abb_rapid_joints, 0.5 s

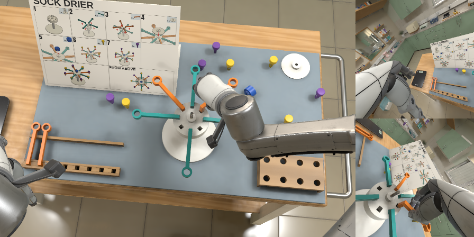R joints 27 101 -62 129 19 -48 75, 519 -504 199, 8 -29 -95, 100 1 8, 5, tips 17 39 134, 25 60 135, 6 60 135, -11 57 130. L joints 107 38 -65 96 -104 96 -101, 559 -49 483, 0 0 -100, -100 0 0, 104, tips 9 10 133, 25 -112 135, 6 -113 135, -11 -113 131. Torso joints 849. Base. Camera 258 -165 1165, 27 -23 -94, -64 -77 1
T_ROB_R: MoveAbsJ [27.5,100.6,-61.7,129.3,18.9,-47.9,74.7], vmax, fine, tool0;
T_ROB_R: g_MoveTo 5.1;
T_ROB_R: Set_thumb [16.6,38.8,134.4];
T_ROB_R: Set_index [25.3,59.9,135.3];
T_ROB_R: Set_middle [6.5,60.3,135.2];
T_ROB_R: Set_ring [-11.4,56.8,130.0];
T_ROB_L: MoveAbsJ [107.1,37.9,-64.8,95.8,-103.8,95.7,-100.8], vmax, fine, tool0;
T_ROB_L: g_MoveTo 103.7;
T_ROB_L: Set_thumb [8.8,9.9,133.1];
T_ROB_L: Set_index [24.9,-112.5,134.8];
T_ROB_L: Set_middle [6.5,-112.6,135.3];
T_ROB_L: Set_ring [-11.4,-113.2,131.3];
Set_torso [849.3];
Set_base [0.0,0.0,0.0];

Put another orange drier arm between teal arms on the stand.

T_ROB_R: MoveAbsJ [27.3,99.7,-61.8,129.3,17.7,-49.5,74.8], vmax, fine, tool0;
T_ROB_R: g_MoveTo 0.0;
T_ROB_R: Set_thumb [12.6,55.0,129.2];
T_ROB_R: Set_index [24.1,51.7,132.3];
T_ROB_R: Set_middle [6.0,55.4,132.6];
T_ROB_R: Set_ring [-11.4,56.5,130.6];
Set_base [0.0,-0.1,0.0];
